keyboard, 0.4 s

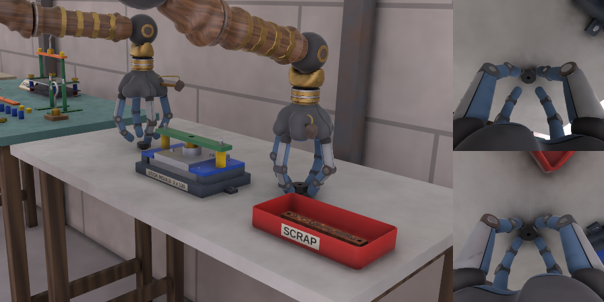R 168 371 1081, 0 100 0, -70 0 71, 46, tips 0 -33 178, 33 0 179, 0 33 179, -33 0 179. L -222 350 1413, -1 100 0, 44 1 -90, 52, tips 0 36 179, 35 0 178, 0 -36 179, -36 0 179. Camera 392, 1 27 96, 100 -2 0

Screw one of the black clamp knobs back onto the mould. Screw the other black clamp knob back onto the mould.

R> a1 f1 x30 thumb 0 3 0 index -5 0 0 middle 0 -3 -1 ring 4 0 0 L> f20 x12 thumb 0 -8 0 index -7 0 0 middle 0 8 0 ring 9 0 1
